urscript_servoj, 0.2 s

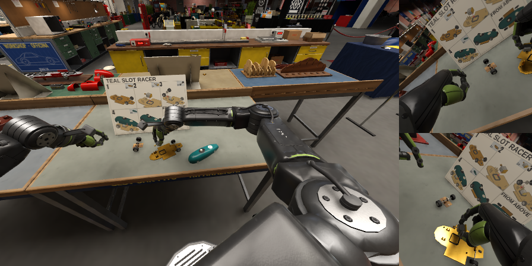R joints 76 38 -82 100 50 -64 71, 560 -95 66, 0 21 -98, 100 2 0, 4, tips 17 34 124, 28 61 125, 7 45 63, -10 43 56, -22 42 51. L joints 81 39 -78 92 62 -66 36, 589 137 116, 0 1 -100, -94 34 0, 0, tips 33 -78 94, 29 -110 121, 6 -41 64, -10 -38 58, -22 -38 54. Torso joints 415. Base. Head -30 43. Camera 95 -42 529, 63 -37 -69, -50 -86 0
servoj([1.3324, 0.6656, -1.4377, 1.7443, 0.8763, -1.1208, 1.2328]) # right
rq_move(246) # right
set_thumb([0.017, 0.034, 0.124]) # right
set_index([0.028, 0.061, 0.125]) # right
set_middle([0.007, 0.045, 0.063]) # right
set_ring([-0.010, 0.043, 0.056]) # right
set_little([-0.022, 0.042, 0.051]) # right
servoj([1.4223, 0.6750, -1.3570, 1.6055, 1.0873, -1.1570, 0.6202]) # left
rq_move(255) # left
set_thumb([0.033, -0.078, 0.094]) # left
set_index([0.029, -0.110, 0.121]) # left
set_middle([0.006, -0.041, 0.064]) # left
set_ring([-0.010, -0.038, 0.058]) # left
set_little([-0.022, -0.038, 0.054]) # left
set_torso([0.415])
set_base([0.000, 0.000, 0.0000])
set_head([-0.5281, 0.7561])

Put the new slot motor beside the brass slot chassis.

servoj([1.3579, 0.6107, -1.4151, 1.5752, 0.9486, -1.0810, 1.1085]) # right
rq_move(255) # right
set_thumb([0.022, 0.060, 0.113]) # right
set_index([0.021, 0.035, 0.112]) # right
set_ring([-0.011, 0.043, 0.056]) # right
servoj([1.4221, 0.6745, -1.3570, 1.6044, 1.0876, -1.1566, 0.6196]) # left
set_thumb([0.033, -0.079, 0.095]) # left
set_middle([0.006, -0.041, 0.063]) # left
set_little([-0.022, -0.037, 0.055]) # left
set_base([0.000, 0.000, 0.0003])
